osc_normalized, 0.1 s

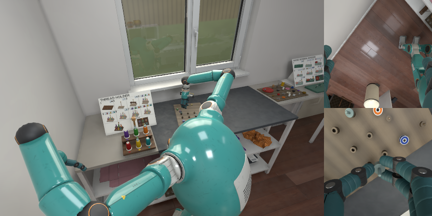R 369 -486 127, 0 1 -100, -8 100 1, 6, tips 0 -13 145, 12 10 147, -12 10 146. L 316 484 358, 0 0 -100, 0 -100 0, 126, tips 0 75 145, 12 -74 147, -12 -74 147. Base. Camera -195 528 892, 52 -65 -56, -80 -60 -6

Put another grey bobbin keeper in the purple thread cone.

[0.058, 0.151, 0.072, 0.002, -0.001, 0.067, 1.00, 0.000, 0.000, 0.000, 0.000, 0.000, 0.000, 0.000, 0.000, 0.000, 0.000, 0.000, 0.000, 0.000, 0.000, 0.000, -1.00, 0.000, 0.000, 0.000, 0.000, 0.000, 0.000, 0.000, 0.000, 0.000, 0.000, 0.000, 0.000]
